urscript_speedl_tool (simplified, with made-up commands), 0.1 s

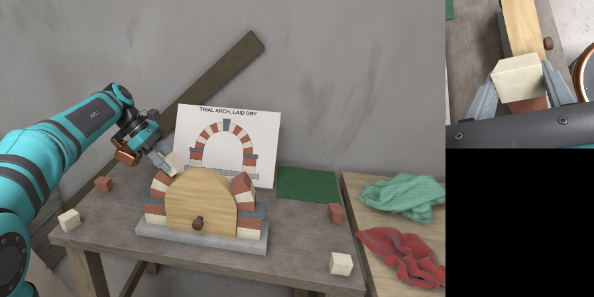R -145 448 740, 65 75 -14, -21 0 -98, 50. Base. Camera 696, 1 48 88, 100 -2 0

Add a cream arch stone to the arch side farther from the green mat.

speedl(in_tool([-0.004, -0.002, 0.027, 0.00, 0.00, 0.00]), a=5)
rq_move(161)
set_base([0.000, 0.000, 0.00])
